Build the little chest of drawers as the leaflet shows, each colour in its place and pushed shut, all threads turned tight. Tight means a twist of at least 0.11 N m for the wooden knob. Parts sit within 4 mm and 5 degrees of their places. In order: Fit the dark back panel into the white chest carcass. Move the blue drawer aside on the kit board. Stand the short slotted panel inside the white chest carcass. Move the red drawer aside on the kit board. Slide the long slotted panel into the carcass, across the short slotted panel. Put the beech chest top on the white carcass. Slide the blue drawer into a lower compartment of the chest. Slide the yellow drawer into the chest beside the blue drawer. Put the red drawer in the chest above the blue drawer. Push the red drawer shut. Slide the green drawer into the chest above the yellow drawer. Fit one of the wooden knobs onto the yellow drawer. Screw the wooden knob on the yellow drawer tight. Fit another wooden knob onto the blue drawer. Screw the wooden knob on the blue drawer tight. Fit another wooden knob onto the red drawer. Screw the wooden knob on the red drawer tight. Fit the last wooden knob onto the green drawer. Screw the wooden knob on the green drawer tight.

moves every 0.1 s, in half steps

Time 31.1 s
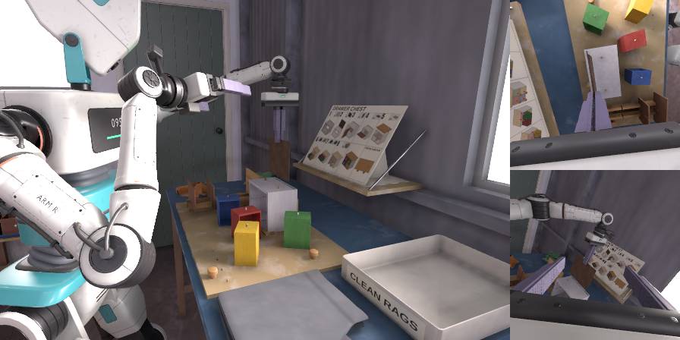C513 R481498444551507586584472453128e450555344 L523536513500600500406500465003e452489533

L531524473e523506474
L513522490
L502514497
L500506500
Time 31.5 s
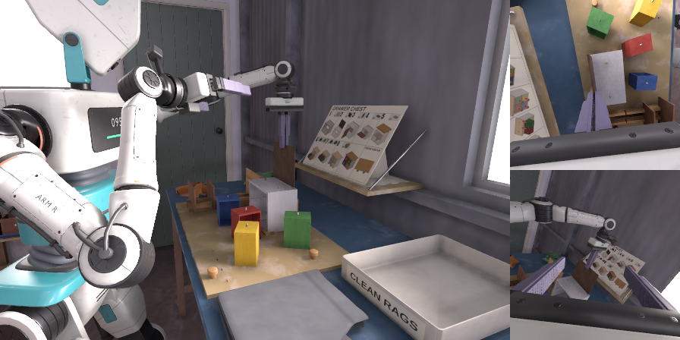C513 R481498444551507586584472453128e449555344 L525540511500600500406500465003e455491530

hold
L500500500
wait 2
L500502500
L500506500499498502500
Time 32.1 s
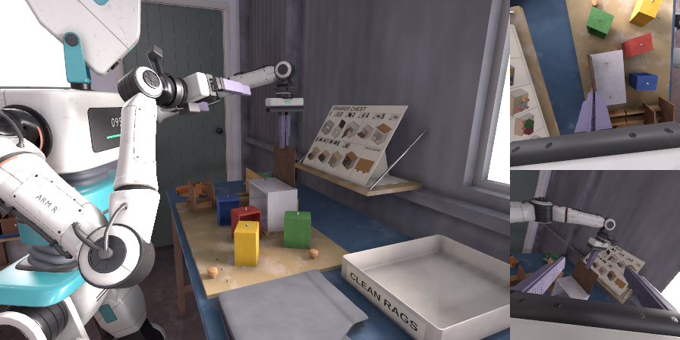C513 R481498444551507586584472453128e449555344 L526540511500600500406500465003e455491530

L500510500
L500510500
L500508500
L500508500
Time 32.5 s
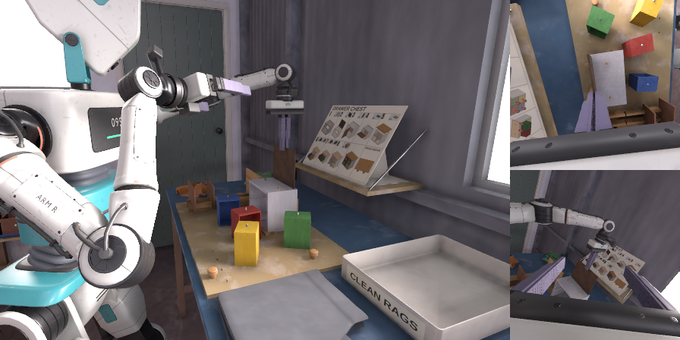C513 R481498444551507586584472453128e449555344 L526542511500600500407500464003e455492530

L500510500
L500510500
hold
hold
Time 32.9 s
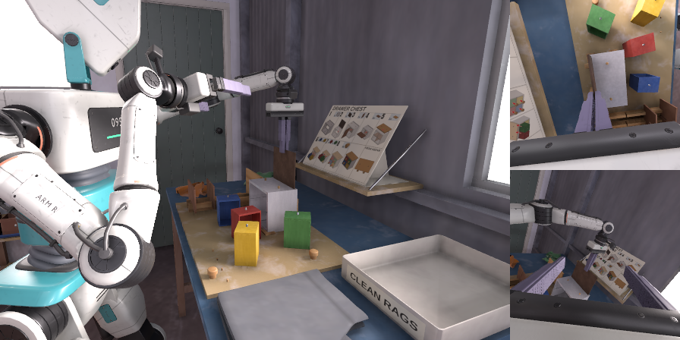C513 R481498444551507586584472453128e449555344 L526544511500600500407500464003e455493531

hold
L497510500
L497522500
L500538500
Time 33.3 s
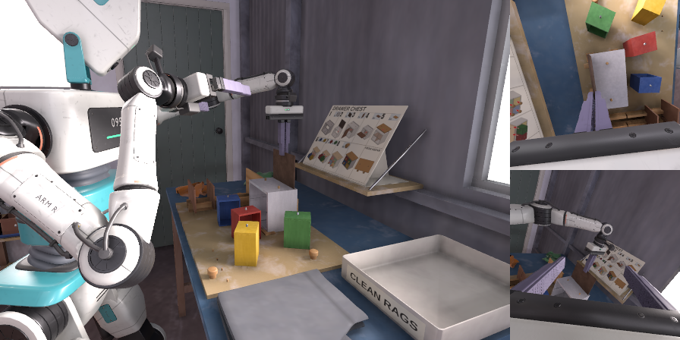C513 R481498444551507586584472453128e449555344 L525547511500600500407500465003e455494532

L501550498
L500560500
L499562502
L500562500e499518507
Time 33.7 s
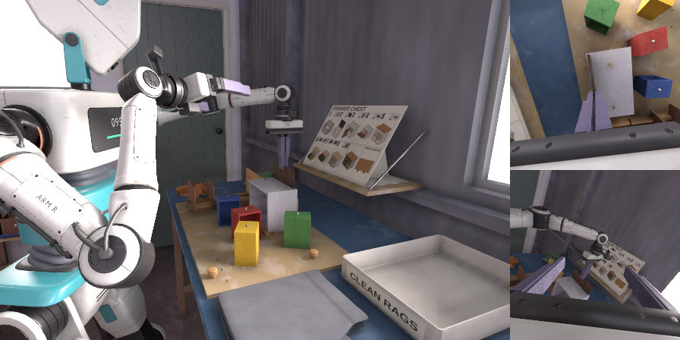C513 R481498444551507586584472453128e449555344 L525561511500600500407500465003e454499534

L500560500
L500552500
L500542500
L500526500
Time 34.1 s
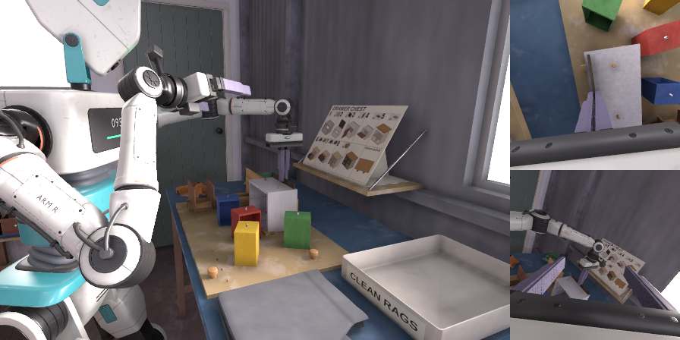C513 R481498444551507586584472453128e449555344 L526572511500600500407500464003e454503535

L500512500500500500523
hold
hold
hold
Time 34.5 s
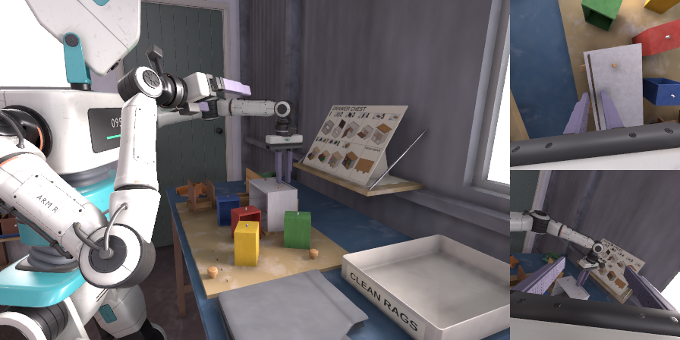C513 R481498444551507586584472453128e449555344 L526573511500600500407500464026e455504536

hold
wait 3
L500494500
L498484499
L497472498
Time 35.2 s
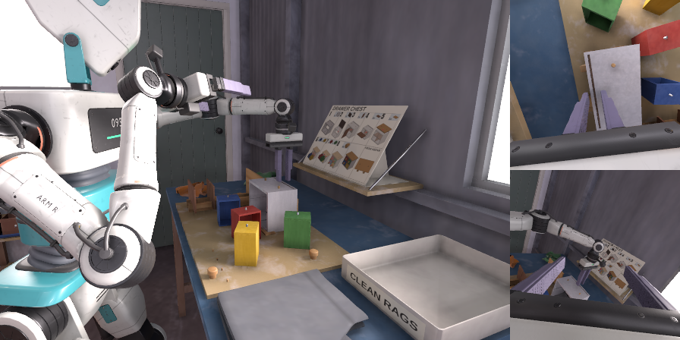C513 R481498444551507586584472453128e449555344 L525570511500600500407500464026e454504536

L492464497
L475466493500504500500
L454476487500508500540
L429496480500510500540
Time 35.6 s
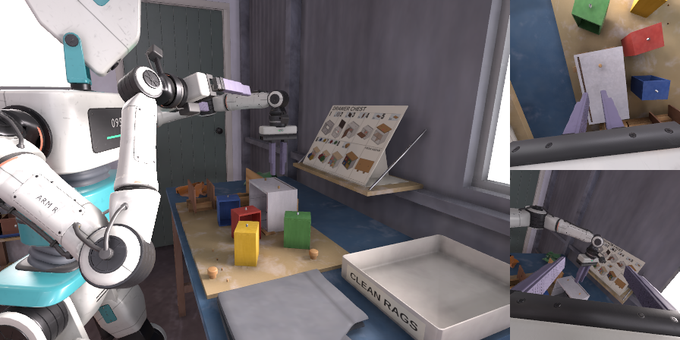C513 R481498444551507586584472453128e449555344 L518564509500600500405500468026e451501539

L411512474500512500540e452500549
L411520474500510500540e454500543
L423520475499510502540
L445518482500508503540
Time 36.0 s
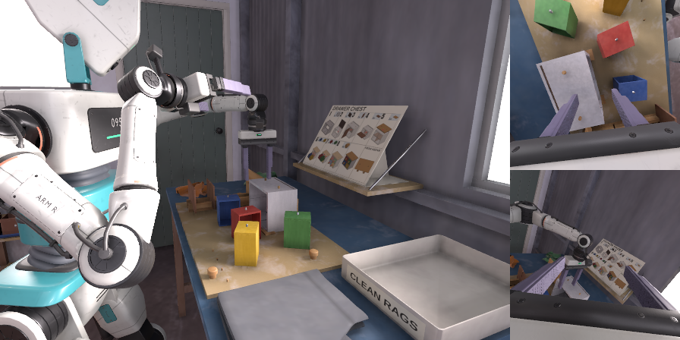C513 R481498444551507586584472453128e449555344 L500568503501600500403501476082e441502549

L467512490500504503534
L484506495
hold
hold
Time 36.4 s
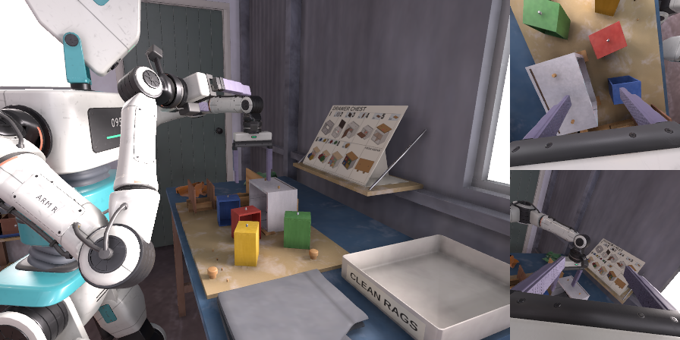C513 R481498444551507586584472453128e449555344 L497569502500600501403500477106e439503550

hold
B496500500
B483500500
B468500501
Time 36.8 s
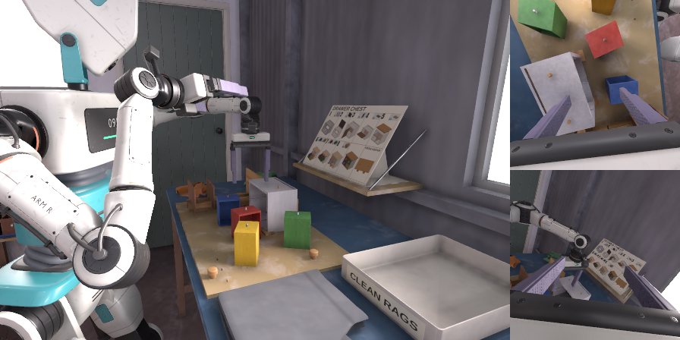C513 R477498445551507586584472453128e447555344 L493570502499600501403499477106e436503550

B457500501
B455500501
B463500501
B478500501
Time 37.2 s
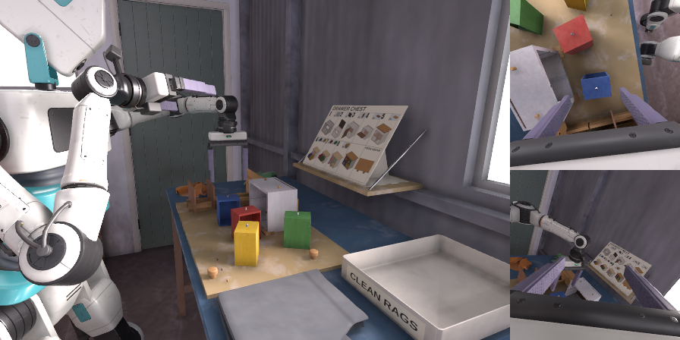C513 R459498446551507586584472453128e429555346 L475569504500600500403500477106e418503551

hold
hold
hold
hold
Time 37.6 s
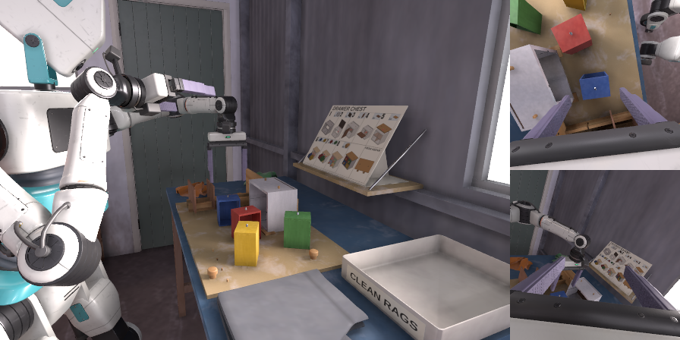C513 R458498446550507586584472453128e427555346 L474569504500600500403500476106e416503551

hold
hold
hold
L500508500
L500520500
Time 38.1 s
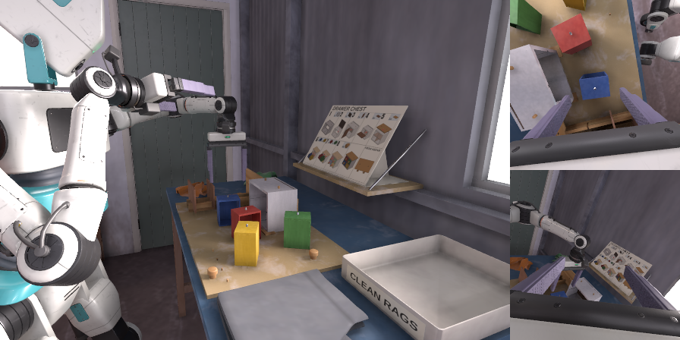C513 R458498446550507586584472453128e427555346 L474570504500600500403500477106e416503551

L500538500
L500552500
L502558501
L500556503498500499500
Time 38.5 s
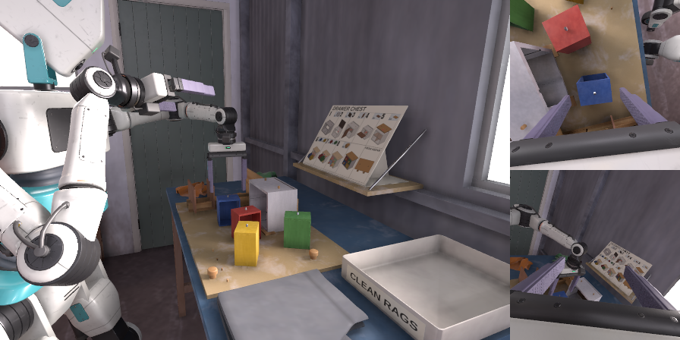C513 R458498446550507586584472453128e427555346 L474580504500600501403500477106e417506552

L499550502
L500540500
L501526498
L500514500500500500466
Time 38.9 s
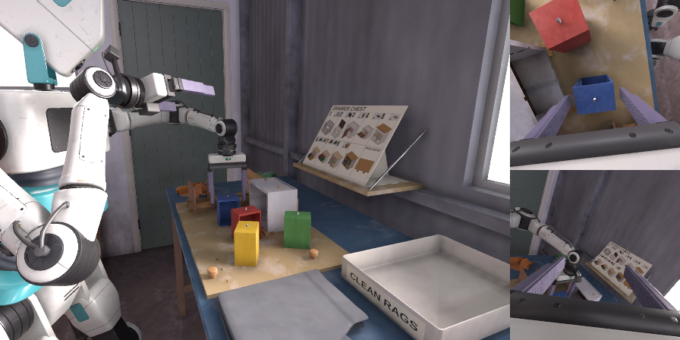C513 R458498446550507586584472453128e427555346 L474589504500600500403500477106e417510552

L500506500
L500504500
hold
hold
